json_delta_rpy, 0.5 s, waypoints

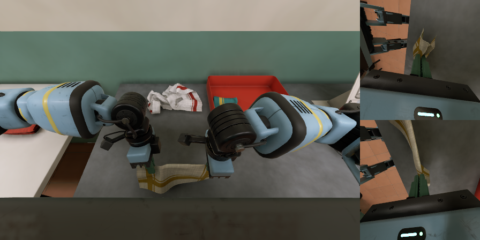R 311 -92 142, 2 0 -100, 100 1 2, 1. L 308 89 128, -32 -12 -94, 95 0 -32, 2. Base. Head 0 52. Camera 159 0 563, 62 0 -79, 0 -100 0

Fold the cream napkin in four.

{"right": {"position": {"x": -6.1, "y": 0.0, "z": 0.5}, "rotation": {"roll": 0.0, "pitch": -0.5, "yaw": 0.0}, "grip": 0.00}, "left": {"position": {"x": -7.6, "y": 1.9, "z": 5.6}, "rotation": {"roll": 12.7, "pitch": 5.8, "yaw": -4.4}, "grip": 0.00}}
